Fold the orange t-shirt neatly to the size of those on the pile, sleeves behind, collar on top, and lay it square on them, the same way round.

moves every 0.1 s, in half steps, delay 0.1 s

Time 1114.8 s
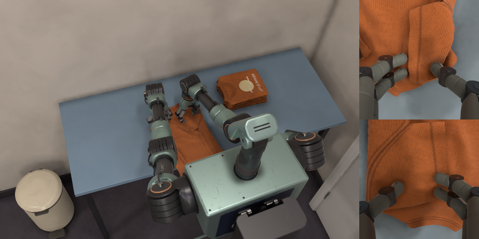C556 R510895523497600498418496443042t500470645i512529646m488529646e557822460 L478893514507600503410507457032t500525645i512476647m488476647e485821435

hold
hold
hold
R504500498t500503500i500497500m500497500 L498500496500500503500t500497499i500503499m500503499
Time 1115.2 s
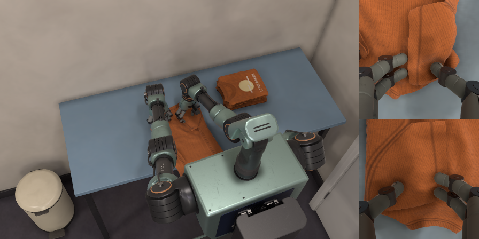C556 R510895523497600498418496443042t500470645i512529646m488529646e557822460 L478894515507600503410507457032t500525645i512476647m488476647e485820435

R506500499t500513497i500491498m500491498 L496500495499500504500t500487496i500510497m500510497
R507500501t500522493i500484496m500484496 L498500493499500504500t500479492i500517495m500517495
R507500501t500524491i500481494m500481494 L495498494t500479491i500517494m500517494
R507498501t500518493i500484495m500484495 L495498494t500485494i500514496m500514496
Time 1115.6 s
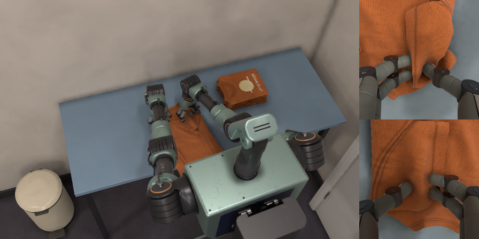C556 R510896524497600498418496443016t500485641i512518644m488518644e557822460 L478895514504600502410505457005t500510640i512487643m488487643e485820435

R507496501t500511497i500488497m500488497 L495496494t500490497i500510497m500510497
R508496499t500505500i500493499m500493499 L495496494m500509498
R508496499t500506499i500492499m500492499 L495496494t500490496i500510497m500510497
R507498501 L495498494t500489495i500511496m500511496
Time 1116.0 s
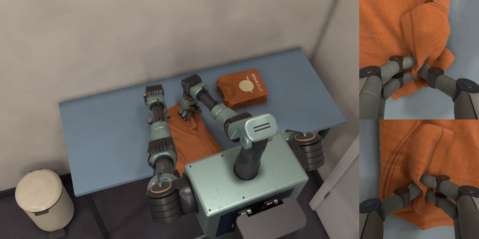C556 R512896524497600498418496443000t500494639i512509643m488509643e558822461 L476895514504600502410505457000t500505640i512491643m488491643e485821434

R507498501t500509497i500491497m500491497 L495498494i500512496m500512496
R507496501t500511495i500489496m500489496 Lt500488494i500512495m500512495
R507496501t500512494i500488495m500488495 Li500513495
R507496501t500513494i500487495m500487495 Lt500487494m500513495
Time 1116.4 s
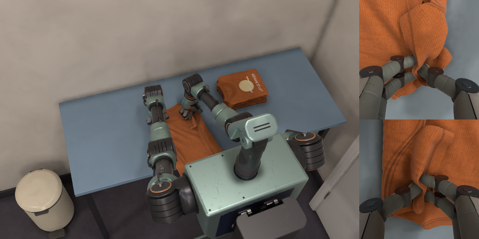C556 R513896525497600498418496443000t500494641i512509644m488509644e558822461 L476895513504600502410505457000t500505641i512492644m488492644e484822434

R506498499
R504498498 Li500513494
Rt500514493i500486494m500486494 Lt500486493i500514494m500514494
hold
Lt500485492
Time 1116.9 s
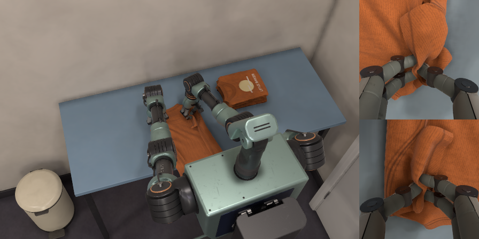C556 R513896526497600498418496443000t500495642i512508645m488508645e559822461 L476895513504600502410505457000t500505642i512492645m488492645e484822434

Rt500515492m500485493 Li500515493
Ri500485493 Lm500515493
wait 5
R501496496500498503500 L499494494
R498492493 L499490494
R496488492502498501500 L498484493500502500500
R493484492502496501500 L495478494498504499500
R492484491500494503500 L495476494498504499500
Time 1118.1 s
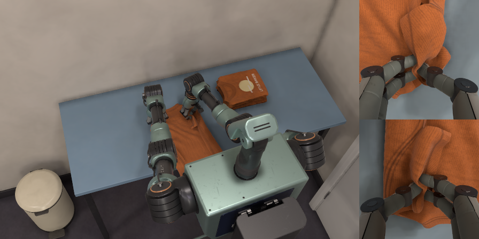C556 R513895525496600498418495442000t500495642i512508645m488508645e559824460 L475893513504600502410505457000t500505642i512492645m488492645e485823433

R492484491500494503500 L495476494500504500500
R492484491500496503500 L495476494500504500500
R492484491500496503500 L495478494500504500500
R493486492 L496482495
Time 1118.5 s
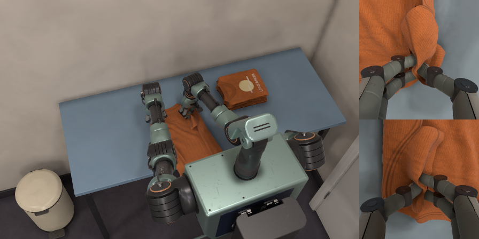C556 R511892524494600498421494439000t500495642i512508645m488508645e558825458 L474889512505600502408505460000t500505642i512492645m488492645e485824432

R496490495500496500500 L498488496
R498494496500498500500 L500492497
hold
hold
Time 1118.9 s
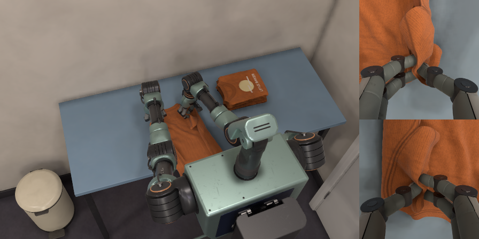C556 R510890523493600498422494437000t500495642i512508645m488508645e557825458 L473886512505600501408505461000t500505642i512492645m488492645e485824432

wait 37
R501494496500498503500 L502496497500502500500
R501490496501498506500 L504496498501502498500
R499488494499498507500 L507496498
R496484495501496508500 L507496498500502497500
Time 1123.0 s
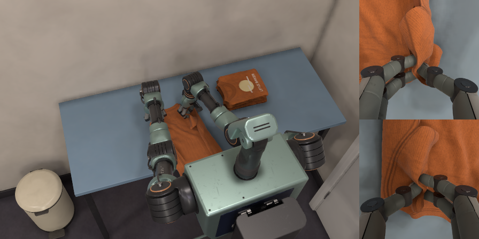C556 R509889523491600498423492437000t500495642i512508645m488508645e558826457 L474886512505600502408506462000t500505642i512492645m488492645e485824432

R494484495501496508500 L508496499500502497500
R493488492500496510500 L507496498502502497500
R493490492498494509500 L508496496502502497500
R493492492498494509500 L508496496501502496500
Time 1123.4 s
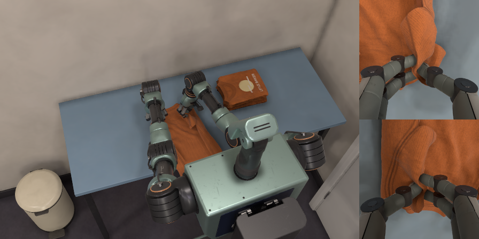C556 R508887522485599498425487435000t500495642i512508645m488508645e559828455 L475886512507600502407508463000t500505642i512492645m488492645e485824432

R493492492498494509500 L508498499501502496500
R492496491498494509500 L507500498501500496500
R492496491501494508500 L507498498501500496500
R492496491501494508500 L507498498501502496500
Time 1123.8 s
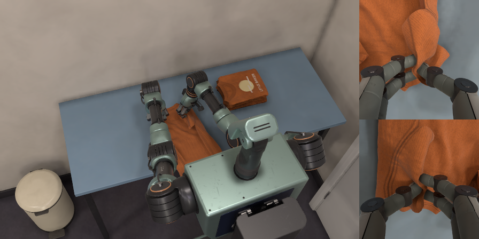C556 R506886521479598495429481432000t500495642i512508645m488508645e559829455 L477886512510599503407511464000t500505642i512492645m488492645e485825432

R495496491499496507500 L505498496502502497500
R496496495499496504500 L502500497502500497500
hold
hold
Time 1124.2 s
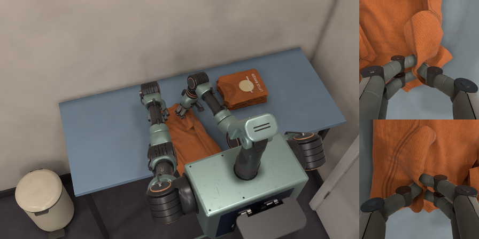C556 R504886519474597494433478429000t500495642i512508645m488508645e560831454 L478886512513599504407514465000t500505642i512492645m488492645e485826431

hold
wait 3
R498500496
R496500495500498503500
R493502492501496506500
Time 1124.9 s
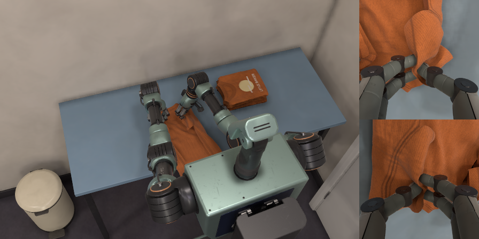C556 R504886519474596494433478429000t500495642i512508645m488508645e560830454 L478886512513599504408514465000t500505642i512492645m488492645e485825431

R492506491499496507500 L502496497501500498500
R492508491499496507500
R493508492501496506500
R493510492501496506500 L500498497500500497500
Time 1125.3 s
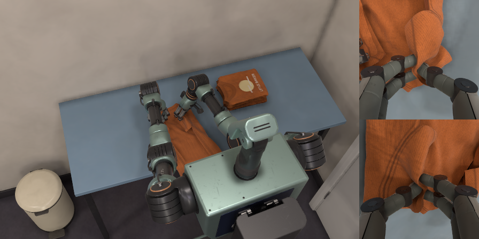C556 R502887518470595493436475427000t500495642i512508645m488508645e560831453 L478886512514599505408515465000t500505642i512492645m488492645e485826431

R493512492501496506500
R495512494499496504500 L501498498
R496512495499496504500 L502498497501500498500
R496514495502496504500 L502498497
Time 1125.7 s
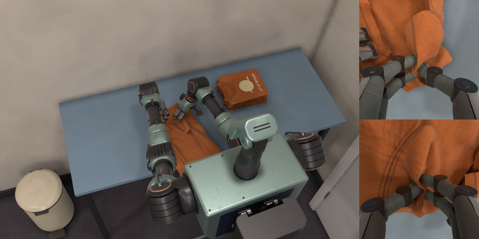C556 R500890517467594492439472425000t500495642i512508645m488508645e561832453 L478886512515599504408516465000t500505642i512492645m488492645e484825431

R496518495
R498514496500498503500
R500508497 L501496498501500498500
R501504498
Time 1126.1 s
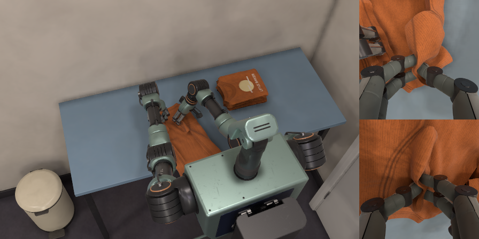C556 R500894517465593491442471424000t500495642i512508645m488508645e561832453 L478886512516599505408517465000t500505642i512492645m488492645e484826431

hold
hold
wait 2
R499498494499500502500t500513493i500487494m500487494 L500494497
R496496492498498503500t500503499i500495498m500495498 L498488496500502500500
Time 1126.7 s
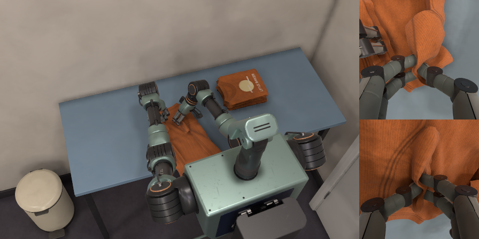C556 R500894517465593491442471424000t500495642i512508645m488508645e561832453 L478886512517598505408517465000t500505642i512492645m488492645e484826431

R496496492498498503500t500491503i500505501m500505501 L496484495
R498496493499500504500t500488504i500508502m500508502 L499484494
R498496493498500506500t500483503i500513501m500513501 L499486494
R499494494498500506500t500491502i500507501m500506501 L501488496
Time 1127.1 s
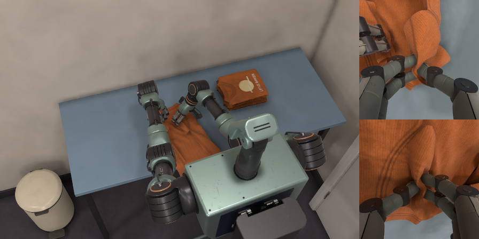C556 R499894515463592490443468424006t500489644i512512646m488512646e562833453 L478884512517598505408517465000t500505642i512492645m488492645e484826431

R499494494499500504500t500491500i500508500m500507500 L500488497500502500500
R498496493499500504500t500494500i500504500 L500488497
R498496493498500506500t500491500i500506500m500506500 L500488497
R499494494t500493500 L500490497
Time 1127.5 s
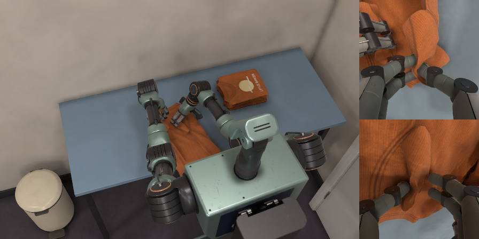C556 R498893515459591488444465425027t500477645i512521647m488521646e562833452 L477882512517598505407518466000t500505642i512492645m488492645e484826430

R505484496t500494500m500504500 L501492498
R510474500501502498500t500495500i500502500 L503492500502502501500
R515470504502504497500t500500501 L504492498
R516470505501504496500t500503500 L505492496500502500500
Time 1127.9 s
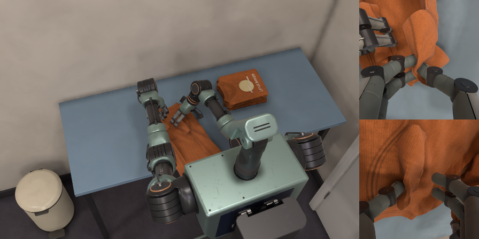C556 R499891514458590488444464425039t500469645i512525647m488525647e563834451 L477880512517598505407517467000t500505642i512492645m488492645e484826431

R518474506501504493500 L504492498500502500500
R519476508501504493500 L506494499
R521480509501504493500 L506496499500502500500
R524482511501506493500t500501500 L507498498501504498500
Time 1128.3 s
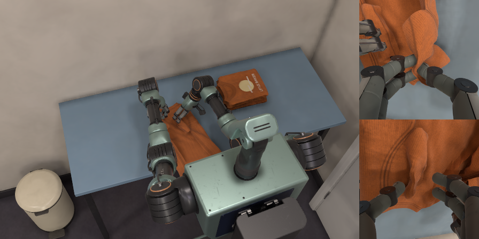C556 R502886516462592490440467427037t500472645i512526647m488526647e563835451 L478879512516599505407517468000t500505642i512492645m488492645e485826431

R527482514501508493500 L508498499501504498500
R530484513502510491500 L511498499501504498500
R533484516502510491500 L516496499502506497500
R535486517502512491500i500499500m500499500 L517498501504508495500
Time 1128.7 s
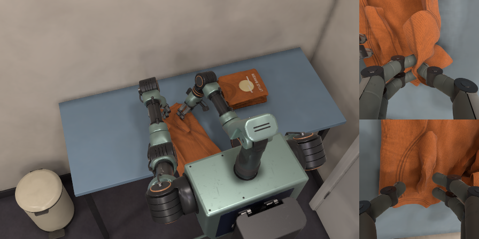C556 R508882520466594493435471430037t500473645i512526647m488526647e564834453 L480879512517598505406518471000t500505642i512492645m488492645e485826431

R537486521502514491500i500499500m500499500 L517498501504508495500
R541488522503516490500 L518498499504508495500
R544488524503516490500t500501500 L521498499504508495500
R546492526503518490500t500500501 L523498500504508495500
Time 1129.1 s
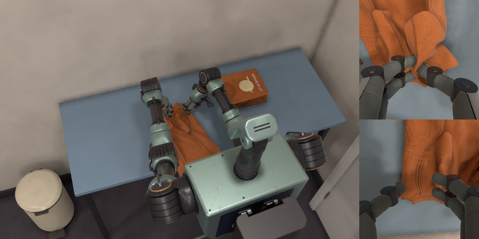C556 R516880524472596498426477436036t500473645i512525647m488525647e567835454 L483879513521598506405522476000t500505642i512492645m488492645e486826431

R546494528503518490500t500503499i500497499m500497499 L522498502505508494500
R545496527503518490500t500501500i500499500m500499500 L520498500505508494500
R529496515 L514496498504506495500
R510496503500504497500
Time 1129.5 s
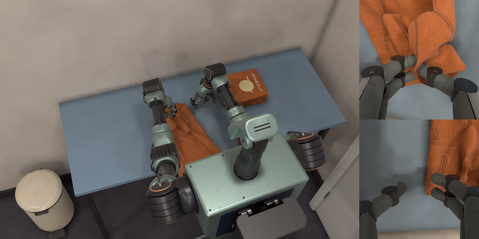C556 R526879531480598503417484446032t500474645i512524646m488524646e570834457 L488879514525596508405527483000t500505642i512492645m488492645e488827430

hold
hold
R500498497
hold
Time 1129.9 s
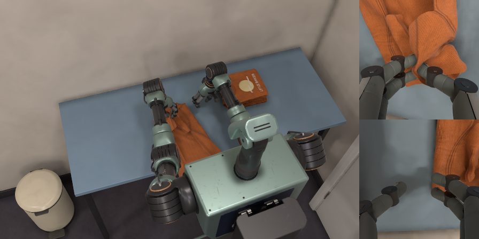C556 R527879532481598503416485448033t500474645i512524647m488524646e571834458 L489879514526596508405528484000t500505642i512492645m488492645e488827430

L501500498
R498498499 L500500500
hold
L498496499500500500500
hold
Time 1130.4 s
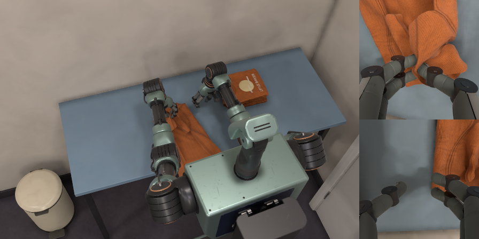C556 R527879532481598503416485448033t500474645i512524647m488524646e571834458 L489879514526596508405527484000t500505642i512492645m488492645e488826431

hold
L501498496
B500505500
B501517500
B502531501
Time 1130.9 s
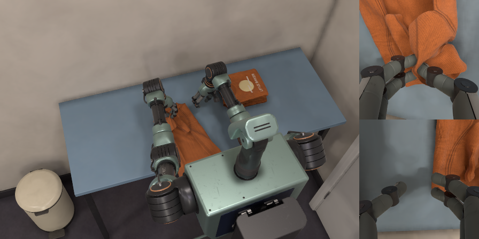C556 R526879532481598503416485448033t500474645i512524647m488524646e570834458 L489879514526596508405527484000t500505642i512492645m488492645e487826430

B502539501
B502535501
B501520500
hold
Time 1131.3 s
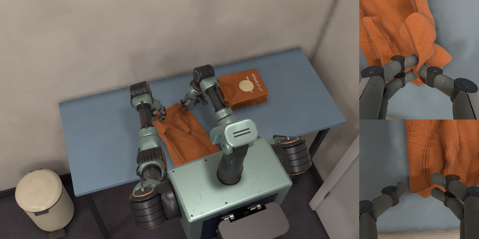C556 R511879527481598503416486448033t500474645i512524647m488524646e556833454 L473879509527596508405528484000t500505642i512492645m488492645e473827426

R522502504500500503500
hold
hold
hold
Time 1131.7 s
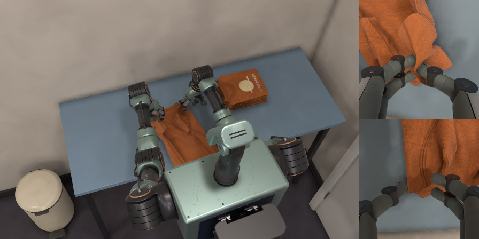C556 R513879528480598503416485448033t500474645i512524647m488524646e556834453 L475879510526596508405527484000t500505642i512492645m488492645e473826426

hold
R498496496
hold
hold
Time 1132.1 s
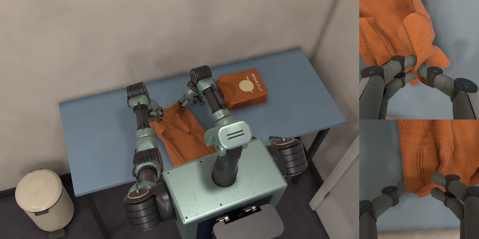C556 R511879527481598503416485448033t500474645i512524647m488524646e555834453 L473879509527596508405528484000t500505642i512492645m488492645e472826426

hold
hold
hold
R496502495500498497500t500501500i500499500m500499500
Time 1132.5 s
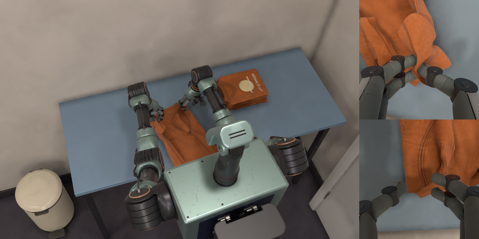C556 R511879527481598503416485448033t500474645i512524647m488524646e555834453 L474879509526596508405527484000t500505642i512492645m488492645e472826426

R495510491498494496500t500506499i500496499m500496499
R490516487496490495500t500502500i500498500m500499500
R488518486496488492500t500509497i500493498m500493498
R487520485496488492500t500502501i500498501m500498501
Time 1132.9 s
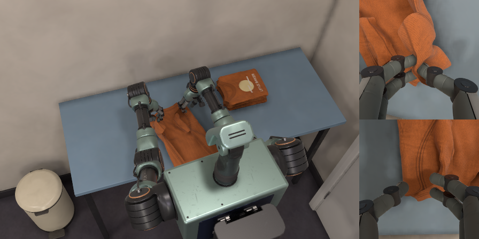C556 R510881526483599501418487445028t500477645i512522646m488522646e554833453 L474879509526596508405527484000t500505642i512492645m488492645e472826426

R486522482496488492500t500504499i500497499m500497499
R486520482496488492500t500510497i500493498m500493498
R487518485496488492500t500501500i500499500m500499500
R490516487496490492500t500503500i500497500m500497500
